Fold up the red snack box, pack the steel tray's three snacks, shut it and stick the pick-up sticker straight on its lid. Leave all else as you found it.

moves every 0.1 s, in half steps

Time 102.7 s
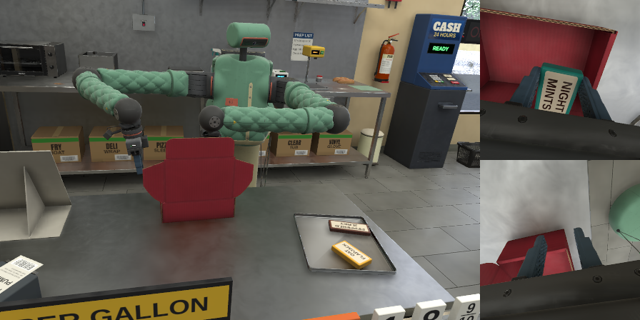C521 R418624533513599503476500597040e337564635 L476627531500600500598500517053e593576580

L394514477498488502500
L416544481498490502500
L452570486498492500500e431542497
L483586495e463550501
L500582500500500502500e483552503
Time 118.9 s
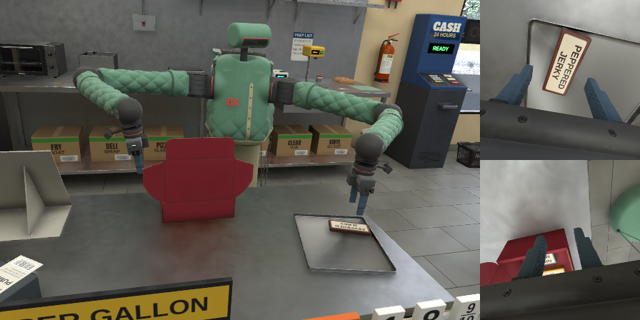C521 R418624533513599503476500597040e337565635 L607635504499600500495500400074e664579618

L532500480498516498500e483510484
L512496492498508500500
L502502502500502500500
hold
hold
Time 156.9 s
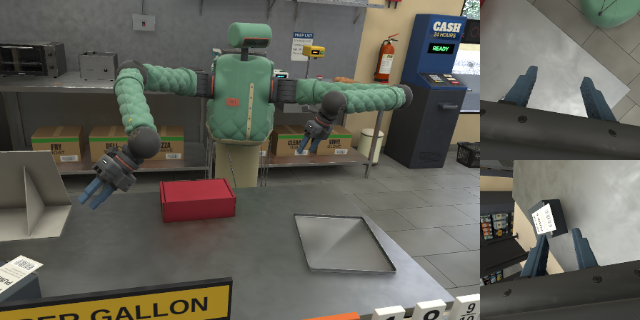C521 R405612448439566456532571563034e398549591 L569609565468593517575514565062e680562640

hold
hold
hold
hold
R497496506 L495496503
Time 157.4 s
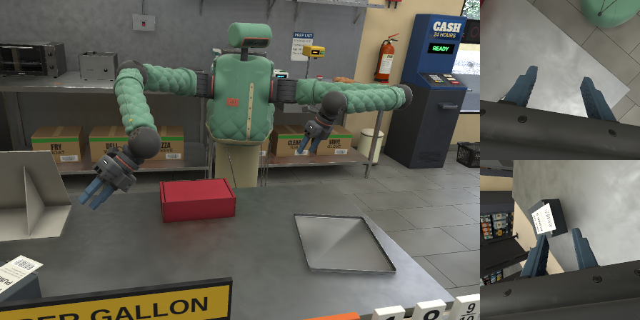C521 R406612448439566456532571563034e398549591 L569609565468593517575514564062e680562641

R495496505 L493496503e487494483
hold
hold
hold
hold
B501495502
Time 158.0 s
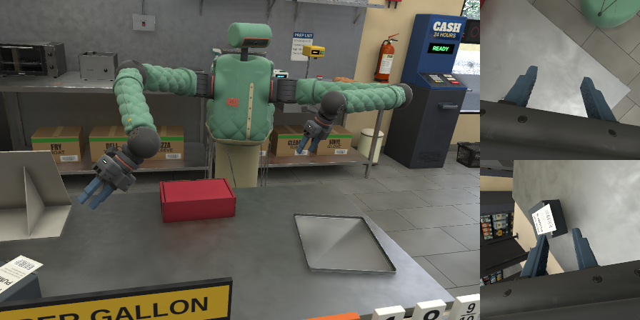C521 R405612448439566456532571563034e398549592 L568609565468593517575514564062e680561640

B505483504
B509469508
B512457511
B514448513
R495496503 B515443514
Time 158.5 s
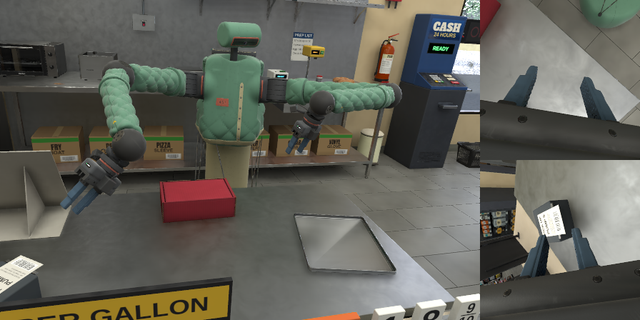C521 R395612440441566454530571564034e384550583 L555609562467593517573514567062e664560640

B515443514
L505498505500500500500 B514448513
L506498503 B513455511
B510466508
B506479505
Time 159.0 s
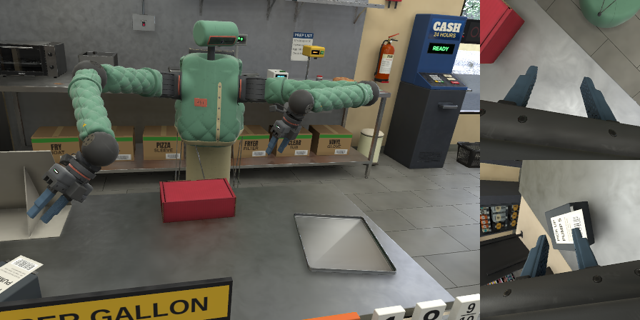C521 R384612429443566452527571565034e365549571 L538609558467593515570514570062e643561642

hold
hold
hold
hold
hold
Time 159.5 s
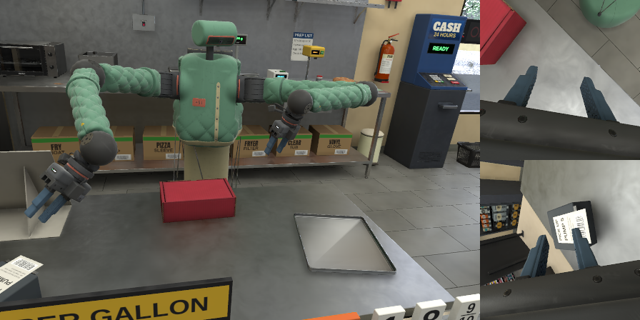C521 R383611428443566451527571565034e364549570 L536609558467593515570514570062e641561641

hold
hold
hold
hold
hold
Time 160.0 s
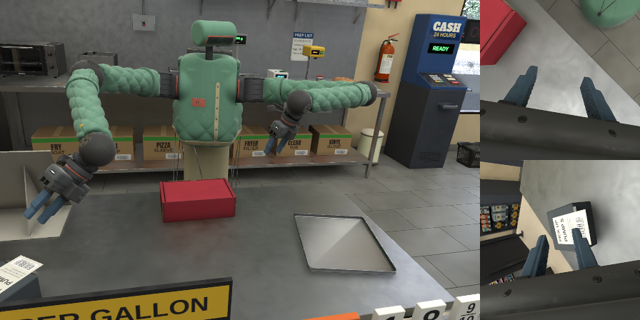C521 R383612428443566451527571565034e364549570 L536609557467593515570514570062e641561641

R497514504
R497532504
R498550502
R500558502
R499548504
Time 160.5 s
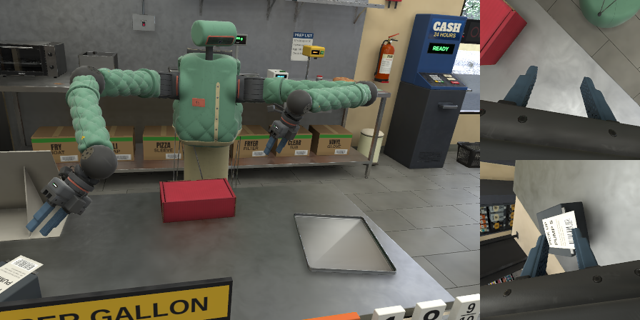C521 R383622428443566452527571565034e364555569 L536609557467593515570514570062e641561641

R499534504e527536487
R499514504e529526487
hold
hold
hold
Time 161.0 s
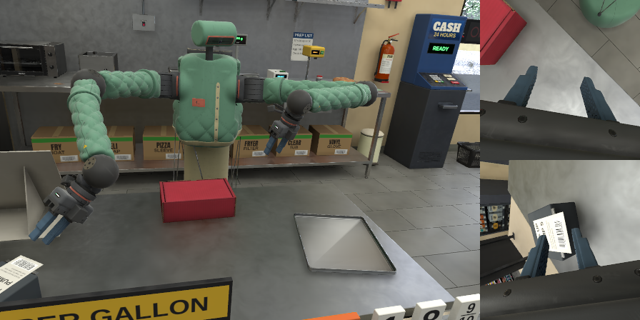C521 R383627428443566451527571565034e365556569 L536609557467593515570514570062e641561641

hold
hold
R496498501
hold
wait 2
R493516495
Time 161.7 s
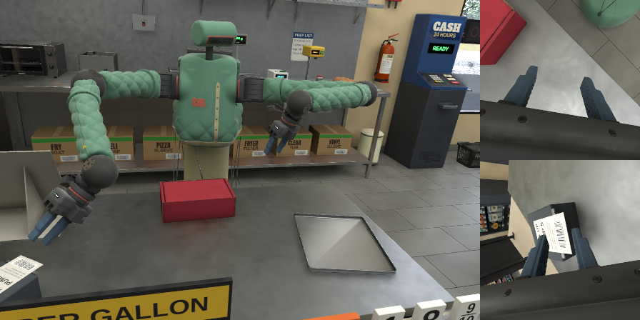C521 R383627428443566451527571565034e365557568 L536609557467593515570514570062e641561641

R489534486
R488544479
R487540475
R487524475
R485504475
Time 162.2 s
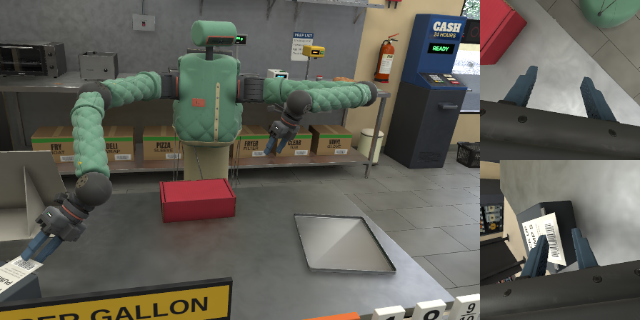C521 R380637422443566452527571565034e371567566 L536609557467593515570514570062e641561641

R488490479
R490484488
R493482495
R498482500
R500486502
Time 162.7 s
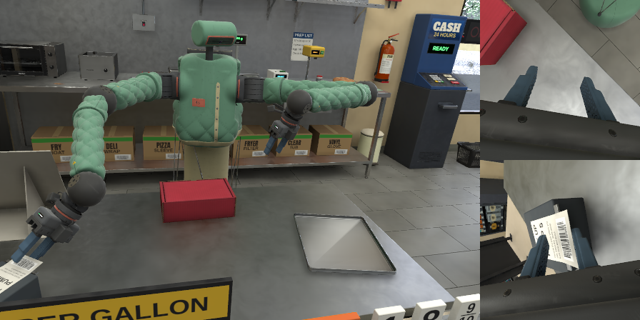C521 R378634417443566452527571565034e375569565 L536609557467593515570514570062e641561641

hold
hold
hold
R497496506500500500466
hold
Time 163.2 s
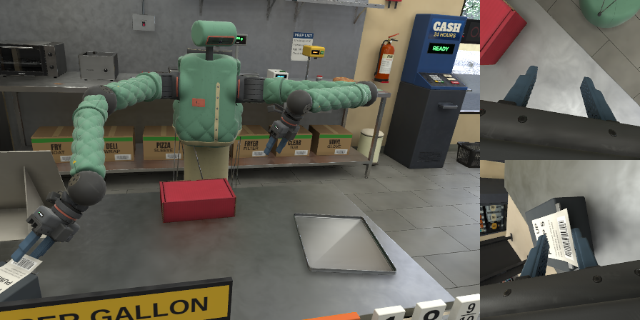C521 R378634417443566451527571565034e375569565 L536609557467593515570514570062e641561641

hold
hold
hold
hold
hold
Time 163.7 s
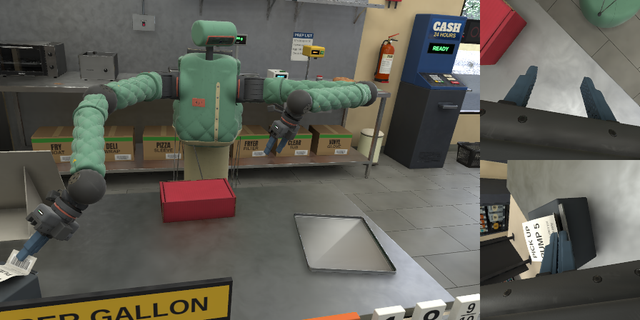C521 R378632417442565451526572565000e376569564 L536609557467593515570514570062e641561641

hold
R499504504
R498496500
R496486497
R495474495e547518491
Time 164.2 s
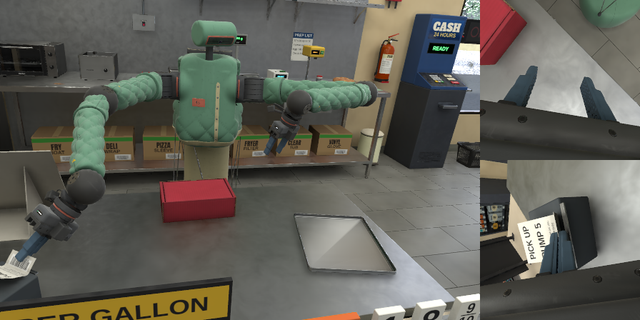C521 R378632416443566451527571565000e377569564 L536609557467593515570514570062e641561641

R494464497
R496458499
R496456501
R496444501
R499432504
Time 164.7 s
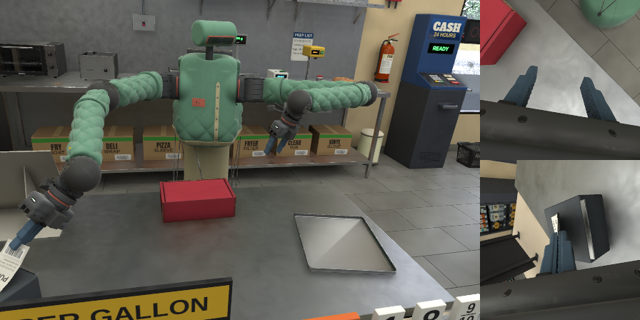C521 R377623414443566451527571565000e378564564 L536609557467593515570514570062e641561641

R513432525500496500500
R533436549498492500500e464444515
R552456575498488500500
R568482591500486500500
R576498601500484500500
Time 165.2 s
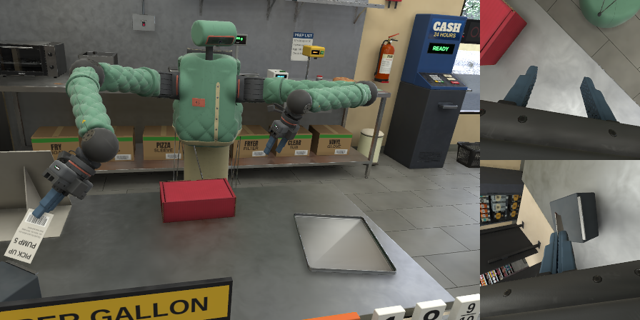C521 R388608429447566446521572567000e362546571 L536609557467593515570514570062e641561641

R578502601500482500500e459470523
R580502603500482498500e469468521
R583500608500482498500e476470520
R581500608500482500500e483480515
R580500610500482500500e488486510
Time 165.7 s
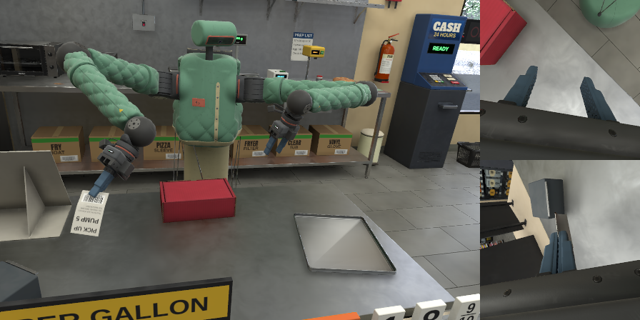C521 R410609457457565437509573568000e349534580 L536609557467593515570514570062e641561641

R581500608500484498500e495486507
R581500606500484498500e501486504
R583502608498482500500e508488502
R581500606498482500500e513490498
R580500603500482500500e517492495
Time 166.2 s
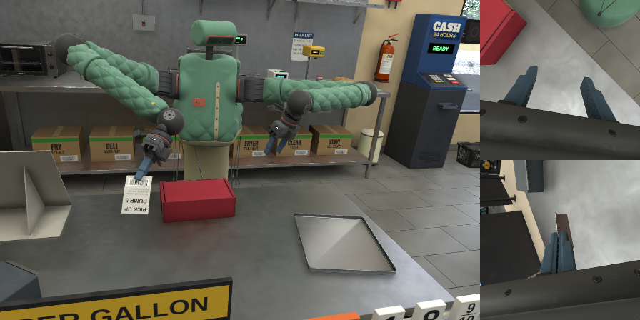C521 R432609485468564430499574568000e346528584 L536609557467593515570514570062e641561641

R581498606500482500500e524490492
R578500603500484500500e528492491
R577500605500484500500e535492488
R574500600500484500500e535494487
R571498593500484500500e540494485
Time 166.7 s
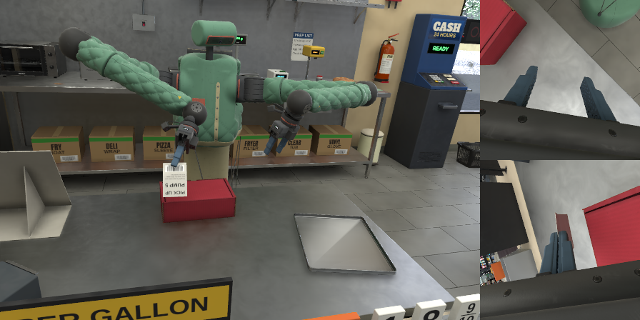C521 R453609513479563425487574566000e352523583 L536609557467593515570514570062e641561641

R556500576500488500500e535498487
R542498557500490500500e531500488
R522498531e520504490
R508498514500498498500e512506492
hold
